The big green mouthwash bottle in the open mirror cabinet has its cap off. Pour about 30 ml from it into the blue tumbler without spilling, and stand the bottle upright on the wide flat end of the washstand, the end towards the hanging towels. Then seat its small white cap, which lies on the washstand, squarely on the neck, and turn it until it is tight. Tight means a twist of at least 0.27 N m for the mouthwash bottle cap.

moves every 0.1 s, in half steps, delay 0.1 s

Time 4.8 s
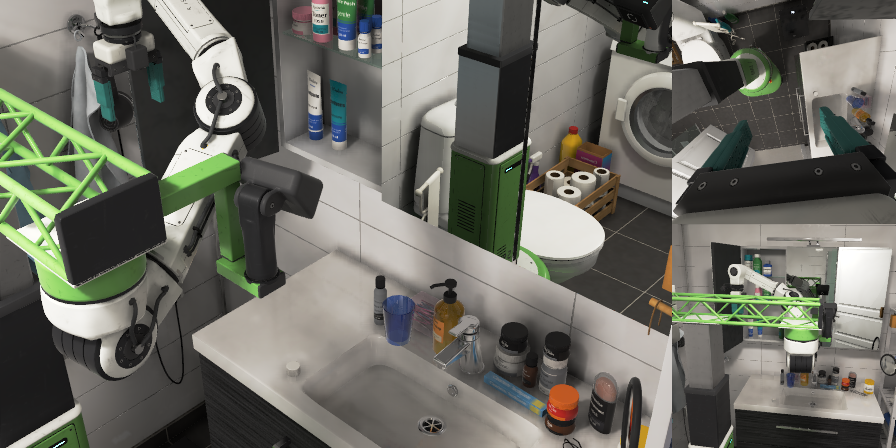C533 R404675628500600500571500571094e454653574

hold
R498500499499498504500
R496502501497496510500
R491504503496490520500
R484504503494484532500
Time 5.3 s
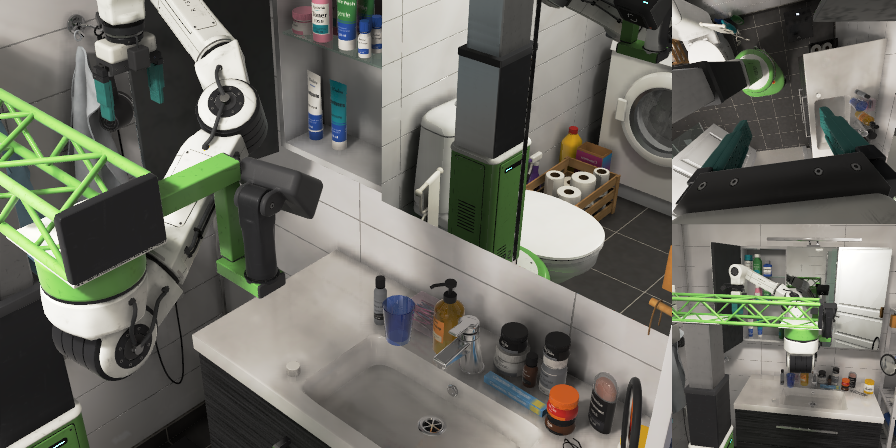C533 R403676629495600499569504572094e454654574

R480506504491478541500
R477508505489476549500
R475508505485474552500
R476506503485472552500e510560520
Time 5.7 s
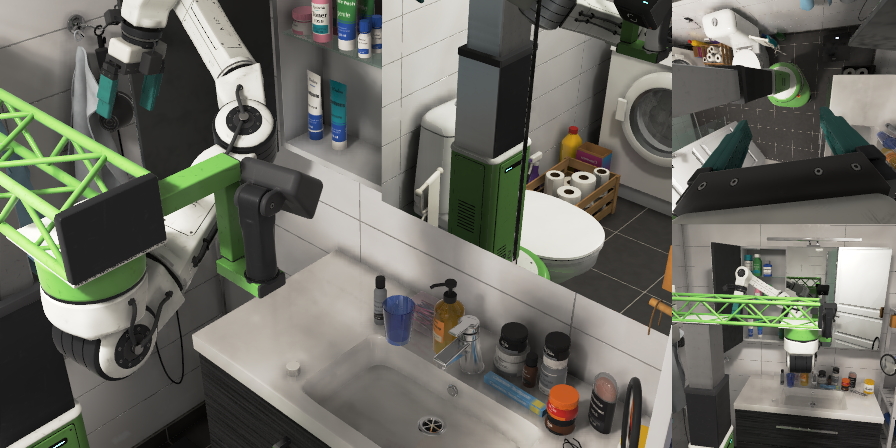C533 R399677630465593489551529581094e458664577

R478504503489474553500e512560516
R481502507491476556500e510562514
R486502510492480556500e511568512
R489502513494484557500e508574513
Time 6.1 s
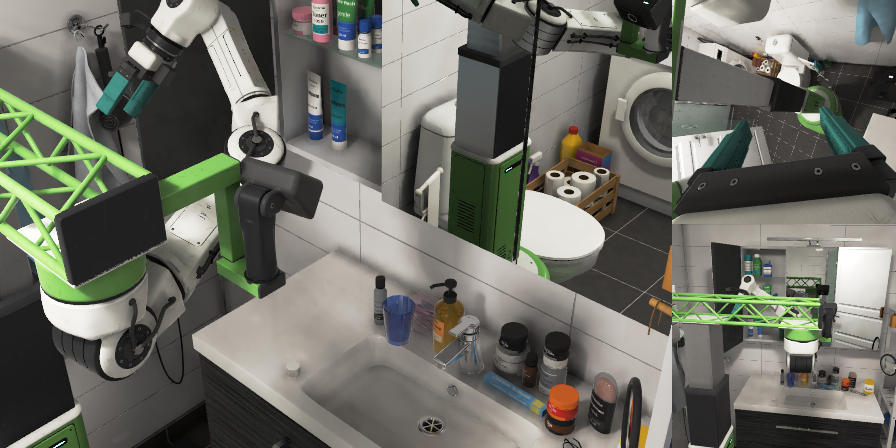C533 R395678631436572473519549585094e460678581

R497502516496490560500e509588511
R502504520498494560500
R505504523500498561500
R509504524500500561500
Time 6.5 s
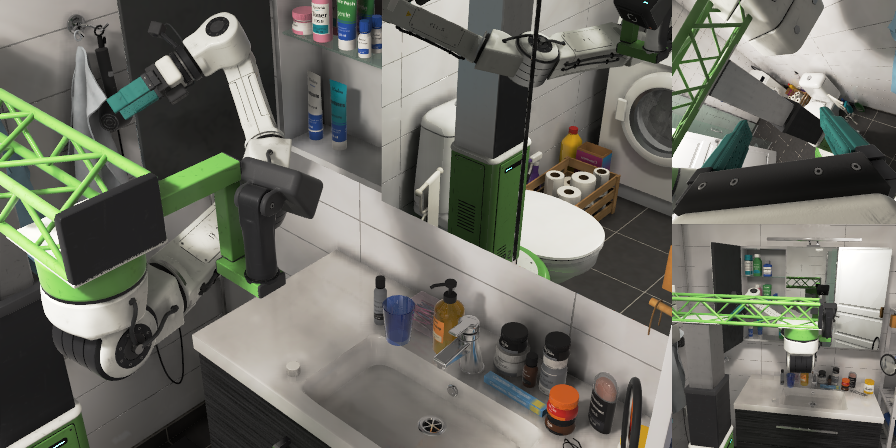C533 R394678635414538467491552585094e462695584

R514506528500506561500
R519506531500514559500
R524506535499520556500
R528508536497524556500
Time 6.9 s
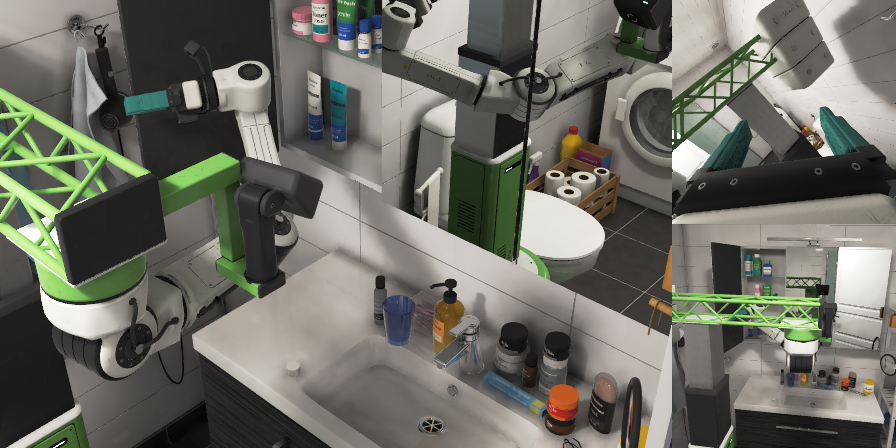C533 R398679641404498473475544586094e461716583

R533510540494530553500
R539512542493534548495
R544510541490540543500
R546510540487544540491
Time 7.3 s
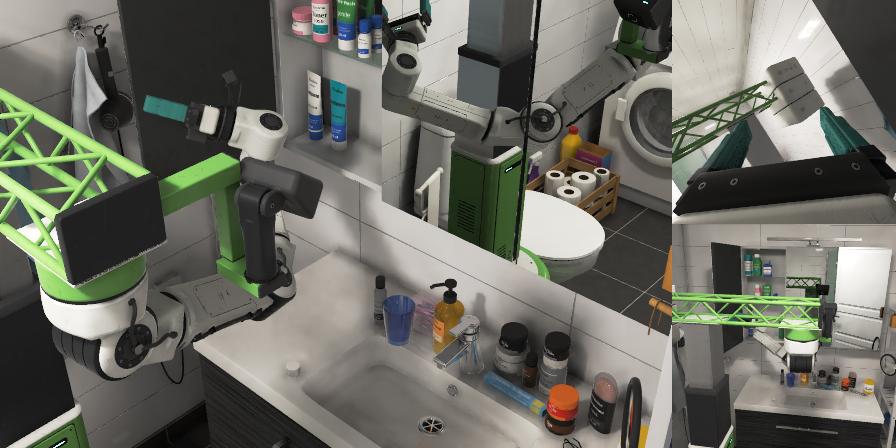C533 R406682649408462496480538590094e460737577

R553508538487548536500
R557508539484550531493
R560506536483552526500
R566504531482554524496
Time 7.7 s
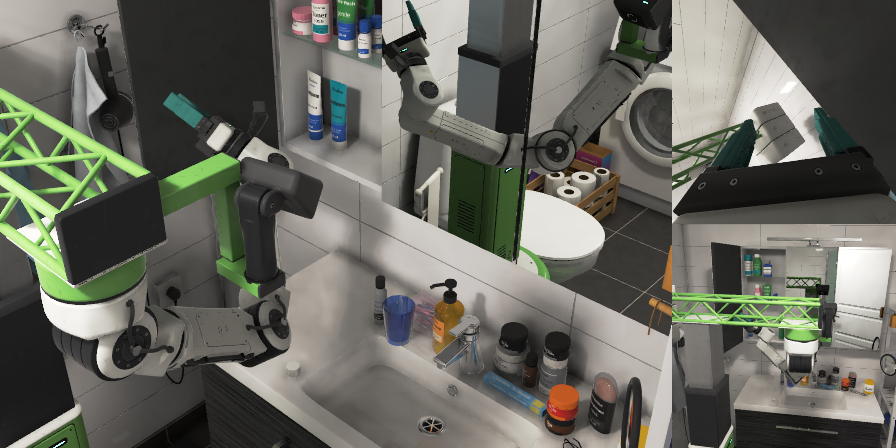C533 R417683658425442531502545589080e457754567

R569502528483556520500
R572502525484556518495
R575502522486558517500
R576504518488558513496
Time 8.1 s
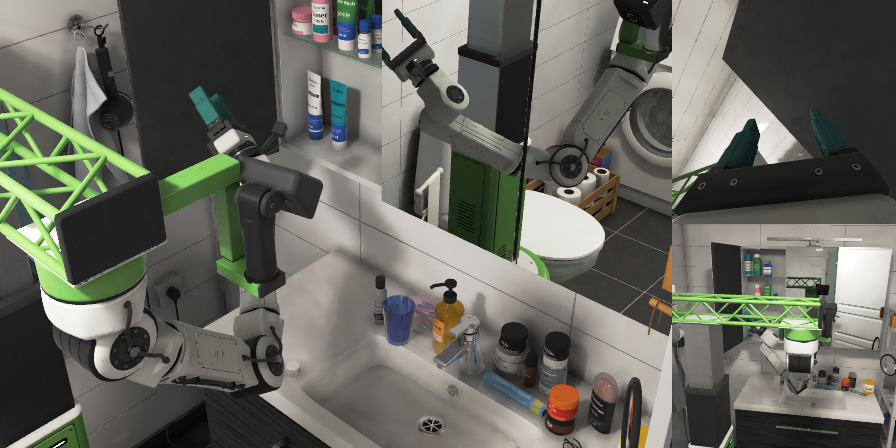C533 R432684663453439563529557577071e455765558

R578506519489560509500
R578510519487560506495
R576514520489560503500
R576516520490560499496
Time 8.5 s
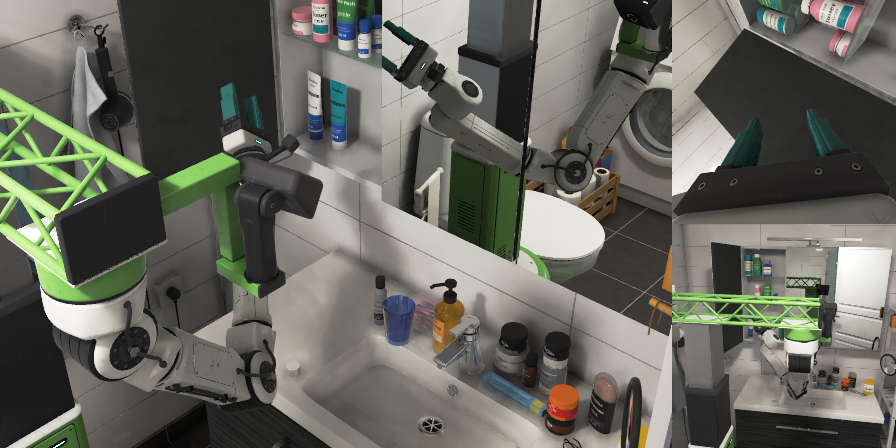C533 R449686667489443581554565553062e451770554

R570522524487560494500
R567526526484558491495
R565526527481556488500
R563528526478554484496
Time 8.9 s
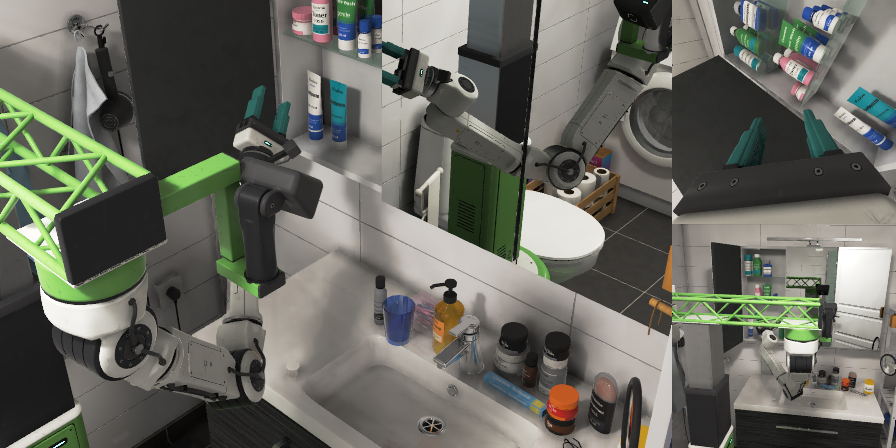C533 R464691671522451584573566519053e446771557

R561526526474552481500
R560526523470550482495
R557522518468548483500
R555522513463546484496
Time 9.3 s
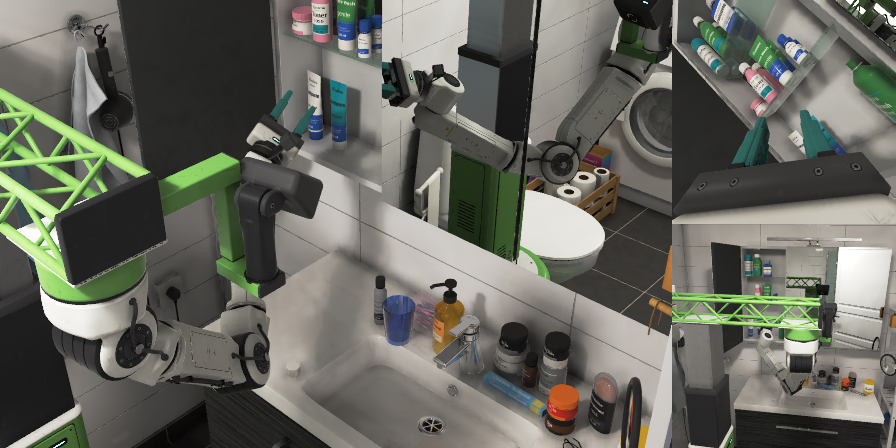C533 R478696676548463579580555477044e448766561

R552520508461544485500
R549516503456540486500
R545514498453536489500
R538512493450532492500
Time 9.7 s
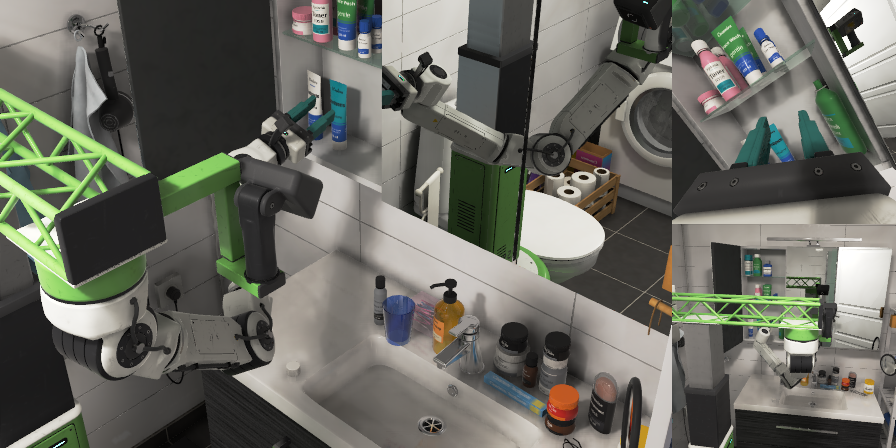C533 R489700677569479570572533439040e450760567

R530512491451528495500e495468530
R525510487454524498500
R518508489465518499500
R513502492477512499500
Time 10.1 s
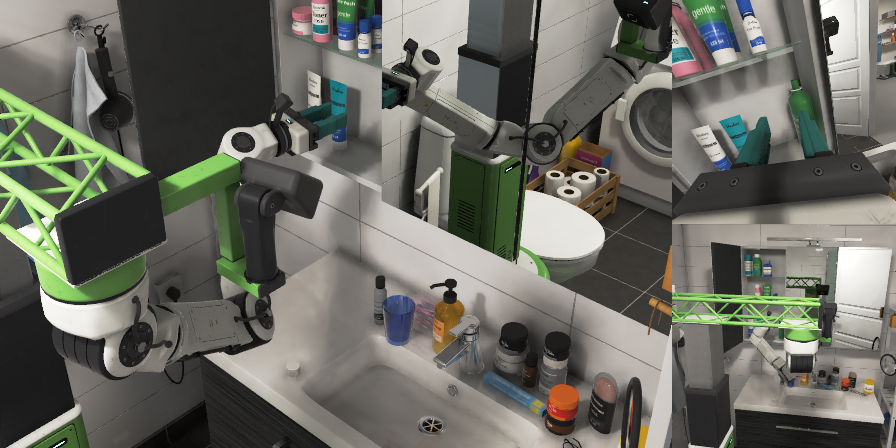C533 R495702675581499559559507420040e450753573

R506502496487506500500
R501498498494502500500
hold
hold
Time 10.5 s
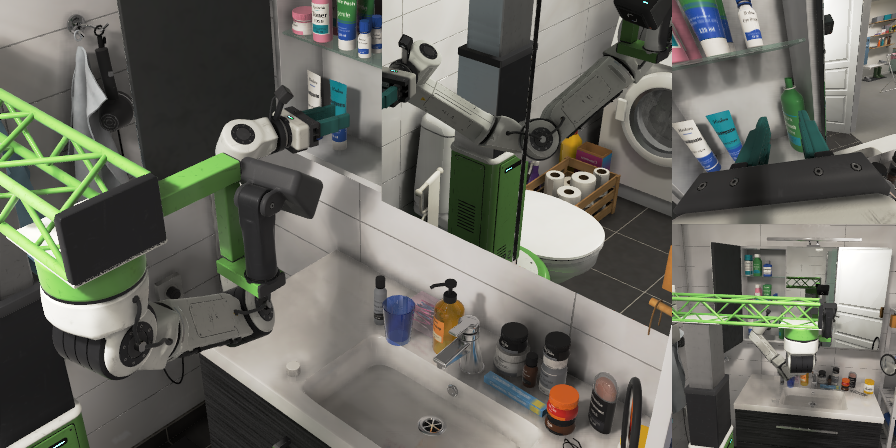C533 R496703674583504556556500417040e450750575

R500500500502500501497
R505496504503502497500
R513490506504504495500
R524478512505508491500
R534472517508512488494
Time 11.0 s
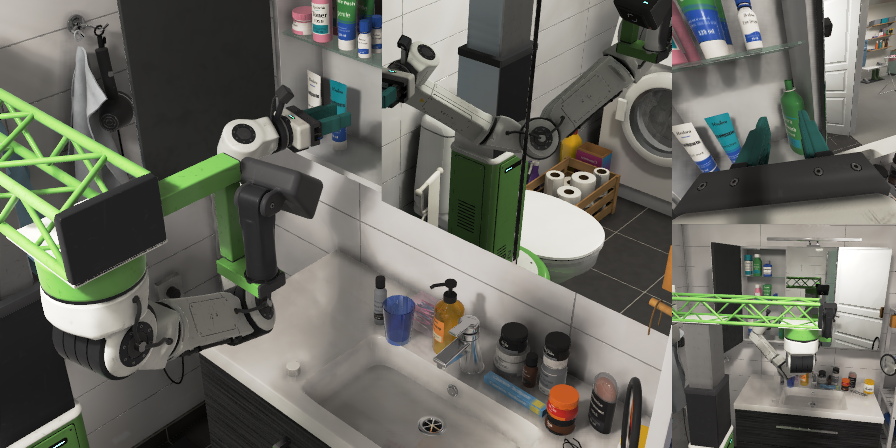C533 R497702675584501554554500416038e451749575

R543472522509512486500
R548478526506508487500
R548486526504506493500
R543494522
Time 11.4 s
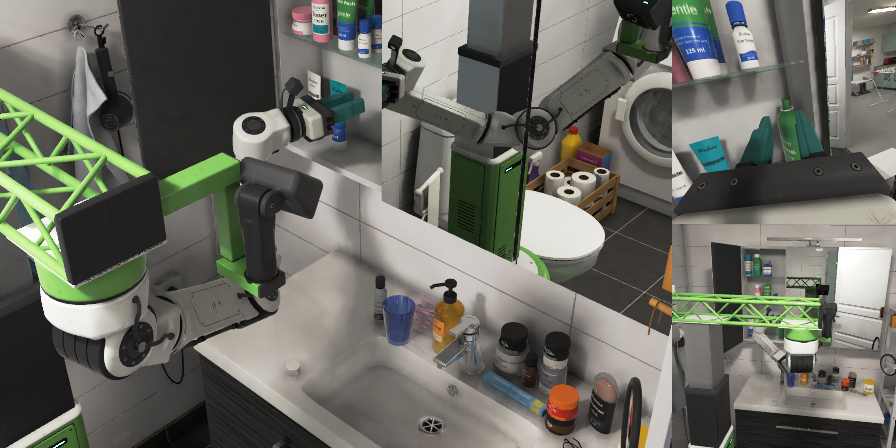C533 R506697680588491548548500412032e453741579

R531498516
R520500509
R509500505
hold
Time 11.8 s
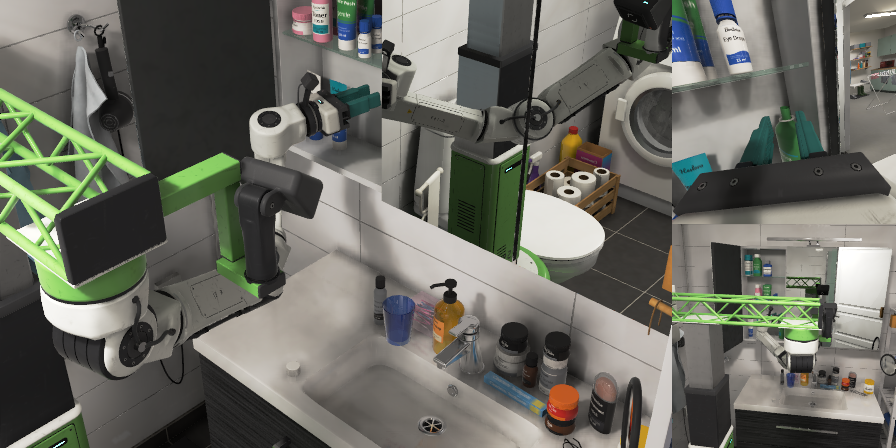C533 R513696683588490546546500411032e455736581

hold
hold
R506500502
R515498507
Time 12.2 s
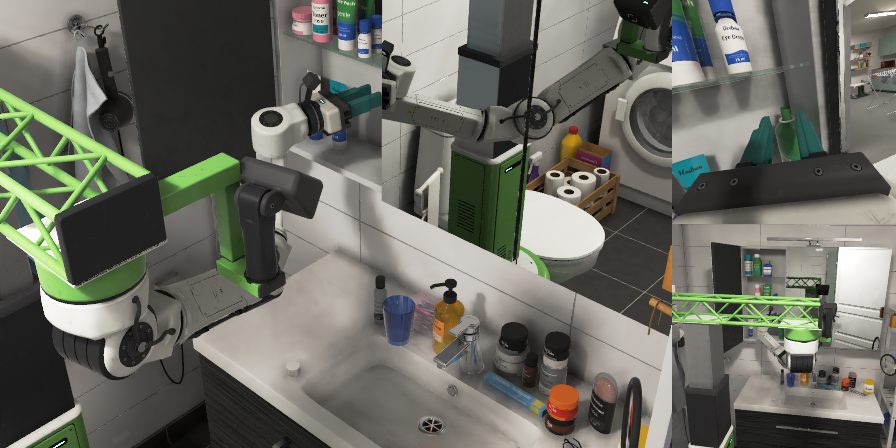C533 R514696684588490546547500412032e455735581

R525498514
R532498519
R537498522
R541500522
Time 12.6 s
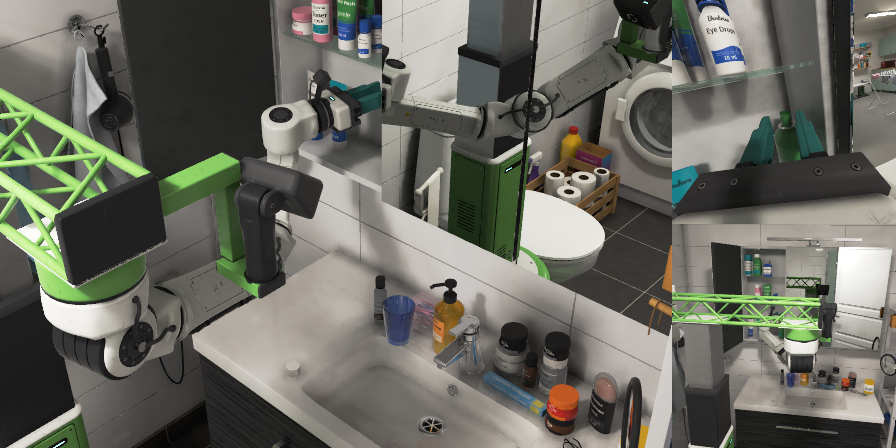C533 R520696687588490546546500411032e455731582

R538500520
R531500516
R520498510
R515498507
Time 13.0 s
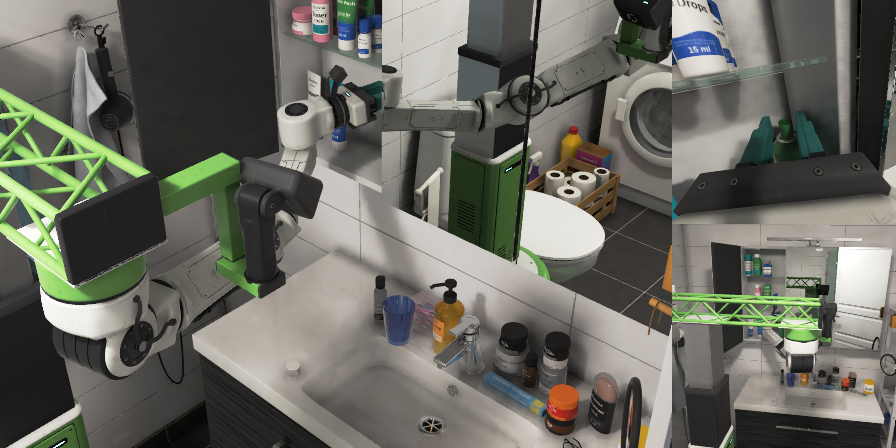C533 R527696691588490546547500411032e455722585

hold
hold
R505500497500500500468
hold
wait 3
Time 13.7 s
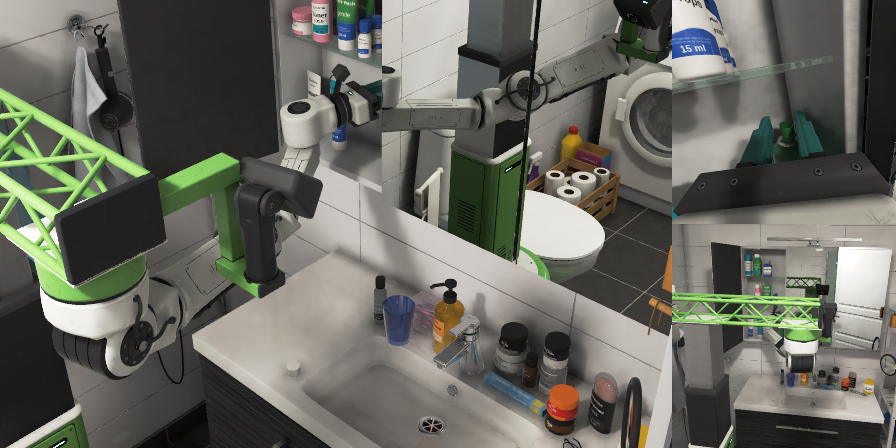C533 R528696692588490547547500412032e454720586

hold
hold
hold
hold
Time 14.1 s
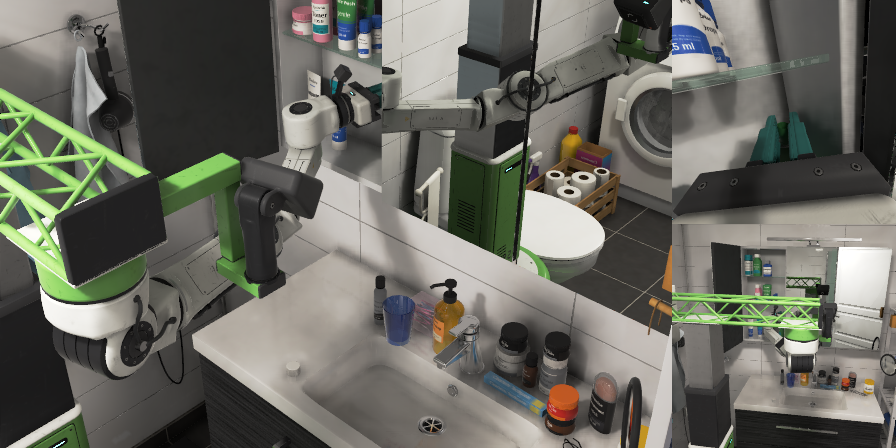C533 R529696691588490546547500412017e454719586

hold
hold
hold
hold
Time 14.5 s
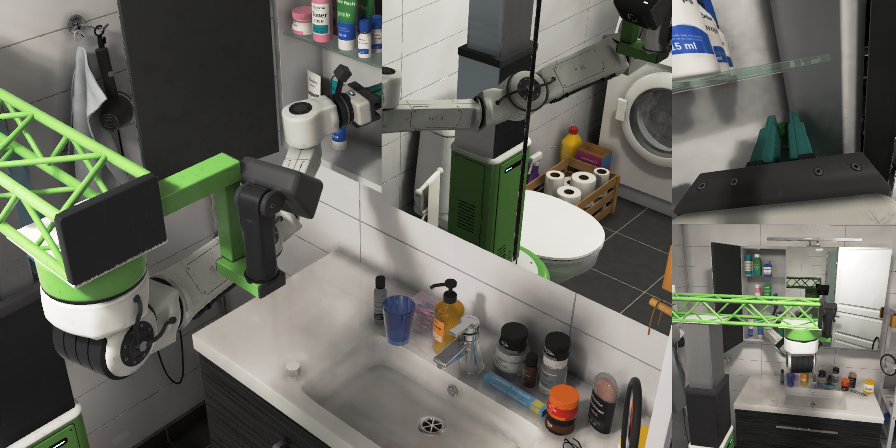C533 R529696691588490546547500412016e454720586

hold
R497498501
hold
hold
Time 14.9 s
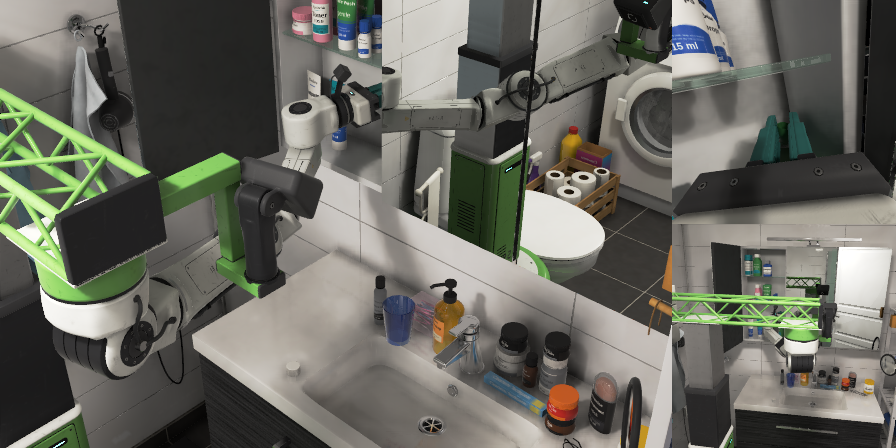C533 R528696691588490546547500412016e454719586

R498498499
hold
hold
R498496499
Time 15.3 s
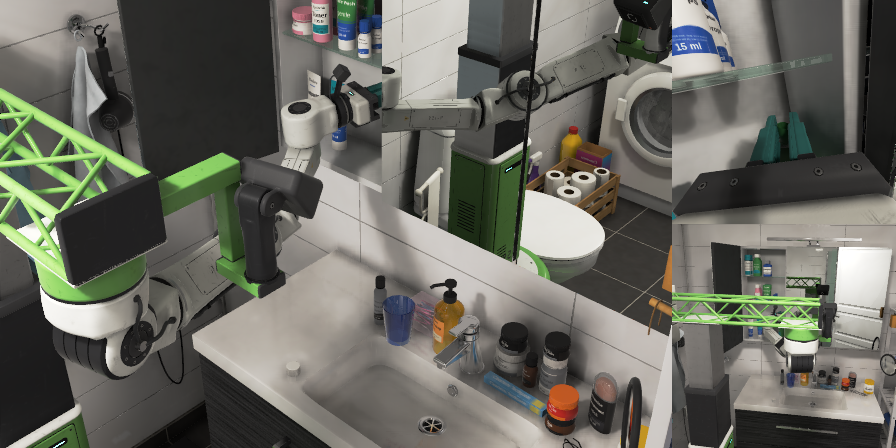C533 R528696692588490546547500412016e454719586

R493492496
R478490489
R462492480
R441492469
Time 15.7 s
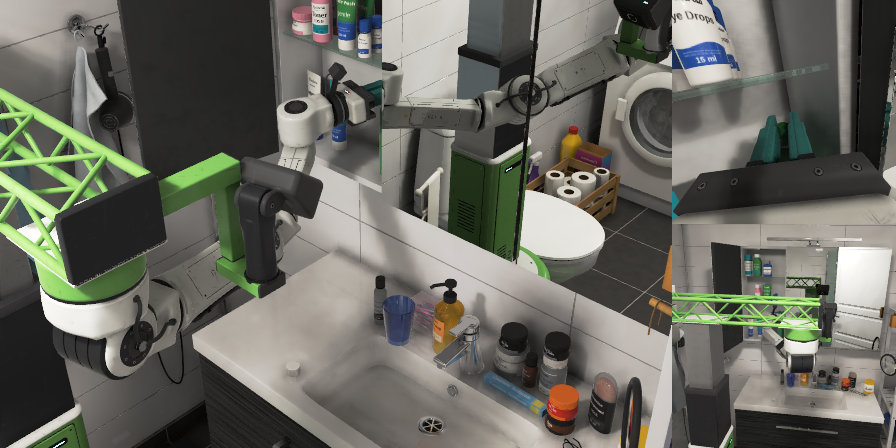C533 R525694690588490547547500412016e455722585

R424492457
R411494451e484574478
R409500450
R412512453501498498500
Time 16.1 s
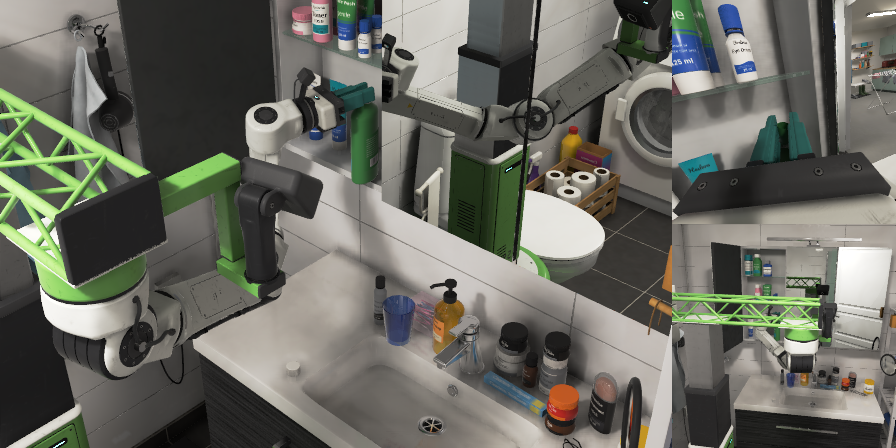C533 R509694681588491547547500412016e454736581

R422526456501494498500
R436552465503490499500
R445572474503486499500
R452590485501482498500
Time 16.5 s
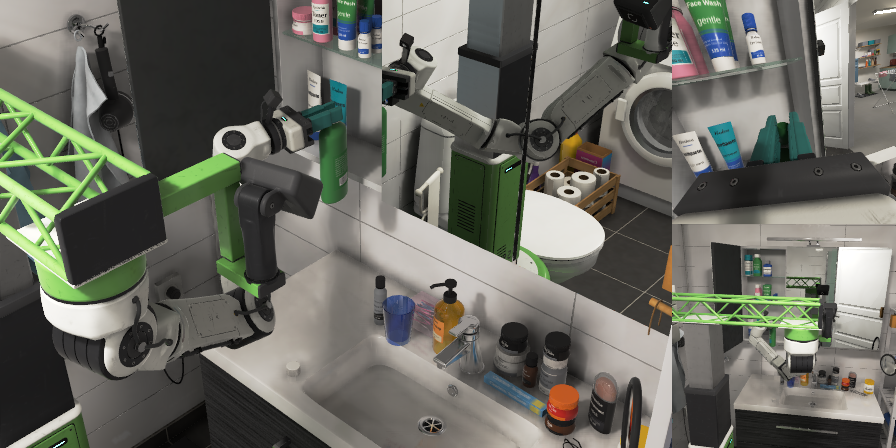C533 R493702673585490552552500415016e450750574

R457596490501480498500
R459602495500478500500
R459602497500476500500e479564441
R458602499498476499500e477558440
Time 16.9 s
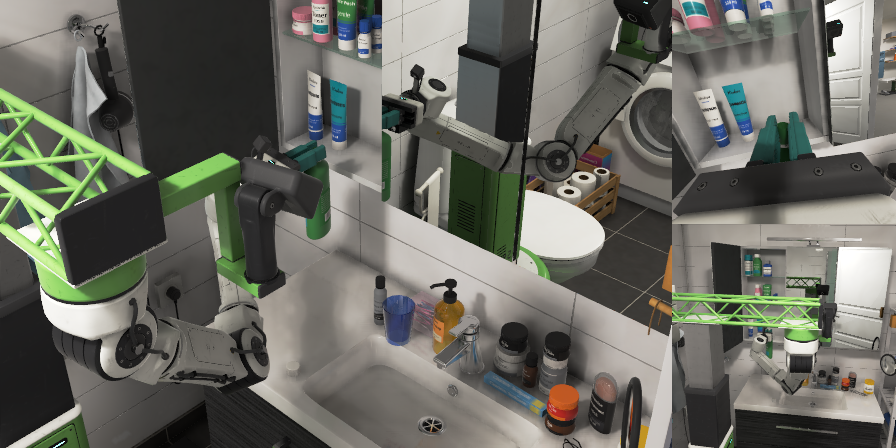C533 R484722671576489564565500424016e448766562

R458600499498474499500e480552439
R458598499500470500500
R456600499500466500500
R454600498500464500500
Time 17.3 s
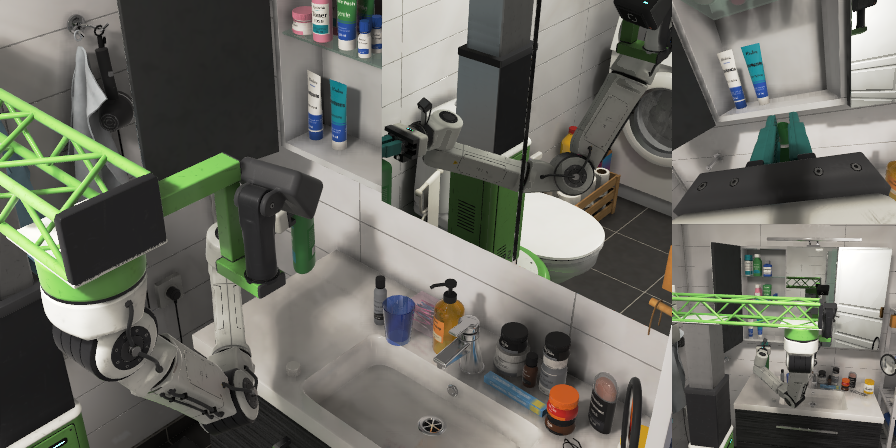C533 R475744671561490578579501438016e443777549

R456596499500464500500
R458594499501466498500
R463592499501468498500
R471588499498472499500
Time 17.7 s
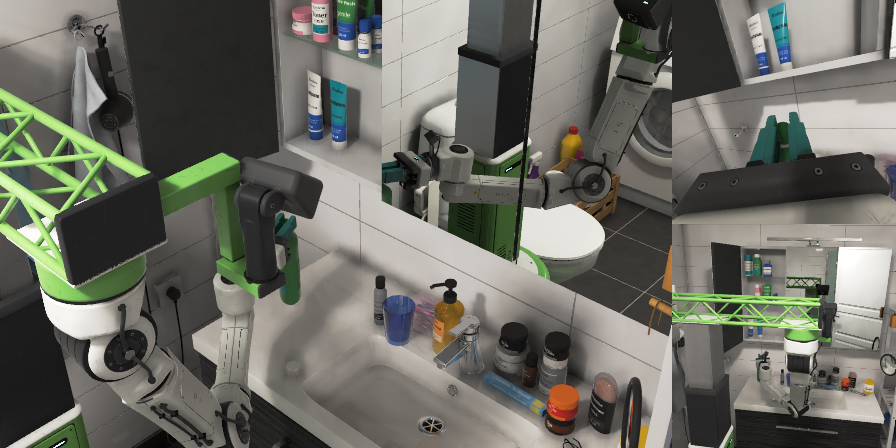C533 R466764671540489591592501460016e440784537

R481578500498478499500
R491566501498486499500
R500552500498492499500
R502536501498496499500
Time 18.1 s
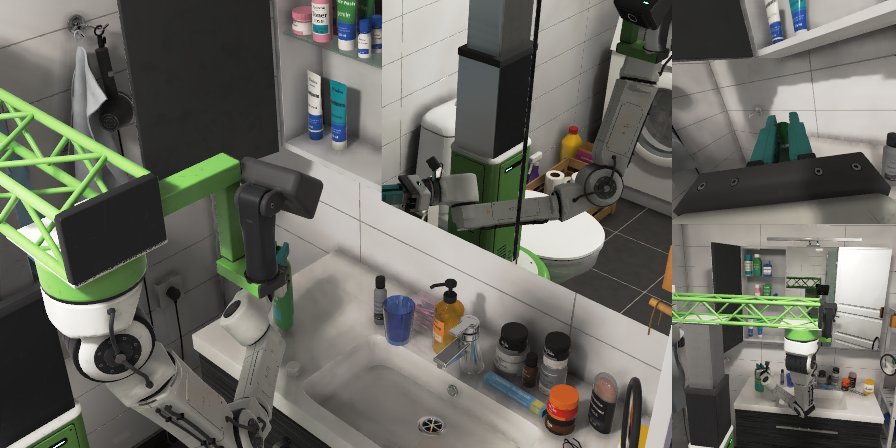C533 R462780671527489596596501473016e446784532

R502524501
R500512500
R500506500
R500502500
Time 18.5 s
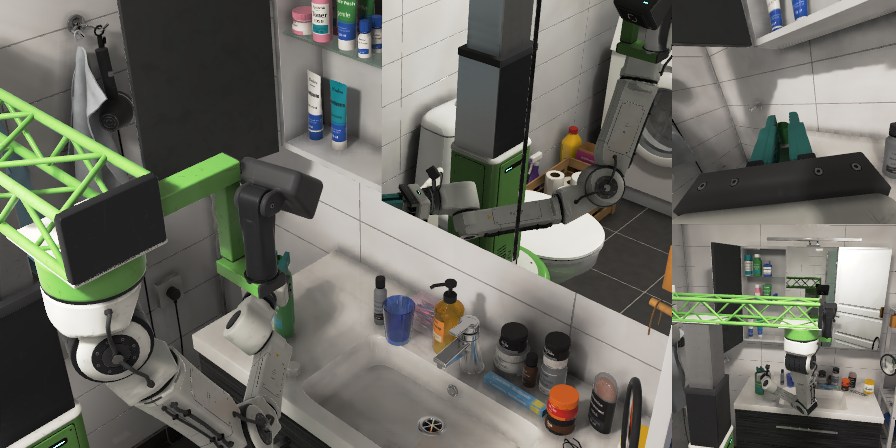C533 R462785671526490596596500474016e450782532

hold
hold
R500502500500500500540
R500502500500500500540
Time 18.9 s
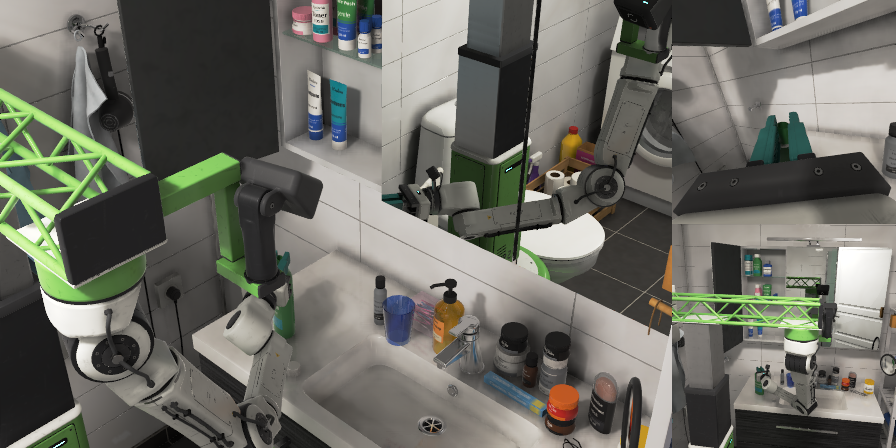C533 R462785671526490596596500474016e450782532

R500502500500500500540
R500502500500500500540
R500498500500500500540
R500498500500500500540
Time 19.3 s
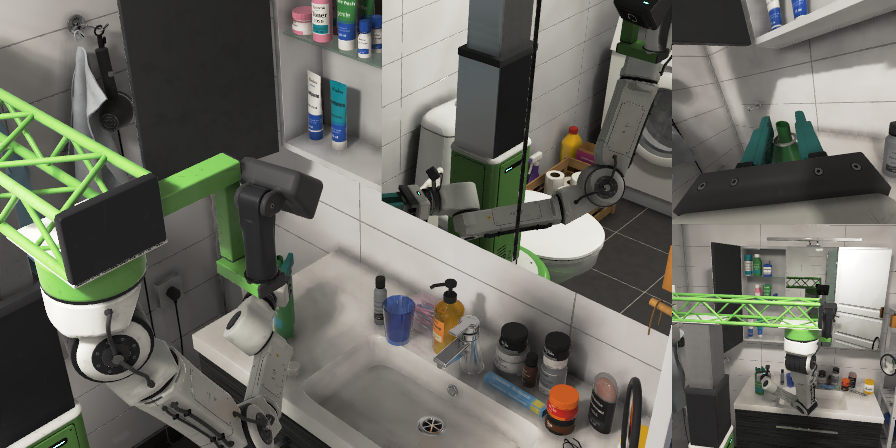C533 R462785671526490596596500474036e450782532

R498498499500500500540
R498500499500500500540
R500500500500500500535
hold
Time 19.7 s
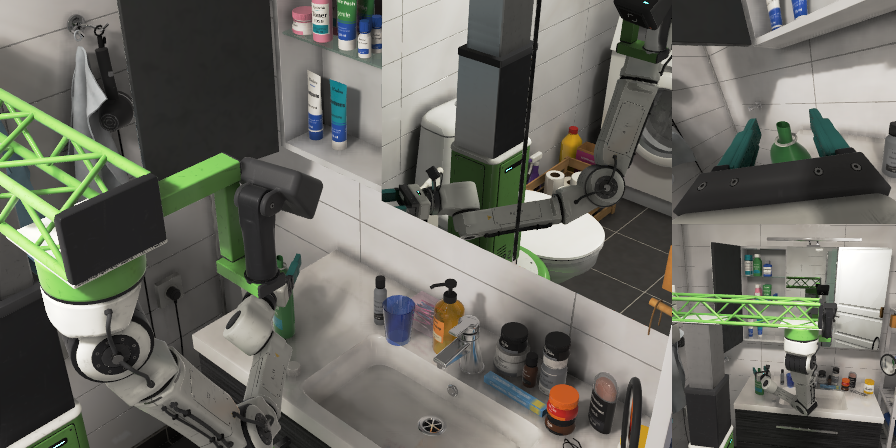C533 R462785671526490596596500474072e450782532

hold
hold
hold
hold
R500502500500502500500
